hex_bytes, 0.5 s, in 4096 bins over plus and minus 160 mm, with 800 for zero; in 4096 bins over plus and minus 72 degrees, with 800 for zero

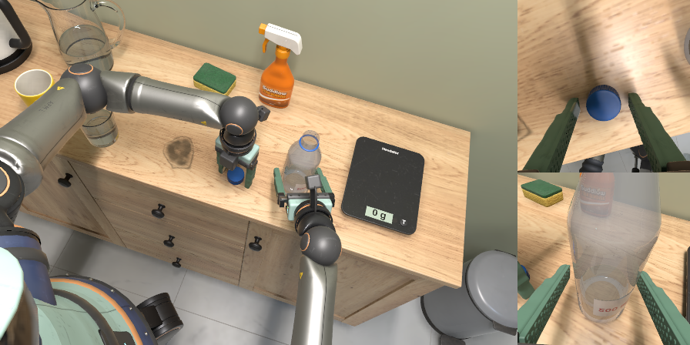R 147 743 407, -5 49 87, 100 0 5, 80. L 12 790 422, 0 100 1, 86 1 -51, 58. Camera 804, 7 88 48, 100 -8 0

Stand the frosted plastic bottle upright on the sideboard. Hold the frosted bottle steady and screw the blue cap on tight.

7E780689C8078008010007FC801800800800800450
